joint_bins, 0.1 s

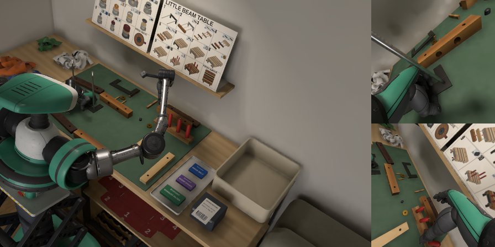R joints 104 35 -64 72 83 -81 1, 648 -146 1088, 0 0 -100, 82 58 0, 96, tips 15 -12 123, 21 106 124, 4 106 125, -13 107 122, -28 104 102. L joints 60 65 -58 115 43 -66 52, 541 249 824, 1 0 -100, -100 -2 -1, 15, tips 16 -23 105, 18 -62 107, 6 -43 73, -10 -40 66, -21 -39 59. Torso joints 193. Base. Camera -539 -978 2232, 65 36 -67, 59 -80 14

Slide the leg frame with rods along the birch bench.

128 128 128 127 128 128 128 255 128 128 128 128 128 128 128 128 128 128 128 128 128 128 128 128 128 128 128 128 128 128 0 128 126 127 128 130 126 128 128 128 128 128 128 128 128 127 128 128 128 128
